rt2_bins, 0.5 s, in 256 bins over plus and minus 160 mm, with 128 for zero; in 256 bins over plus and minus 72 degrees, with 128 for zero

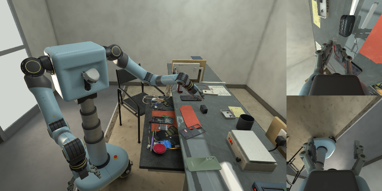R 513 -241 34, -1 0 -100, 0 -100 0, 104. L 542 627 161, 36 61 -71, -40 -58 -71, 11. Camera 1007 -306 732, -66 56 -49, 65 76 -1

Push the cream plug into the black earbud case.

0 128 128 128 128 128 128 0 142 123 136 170 159 99 254
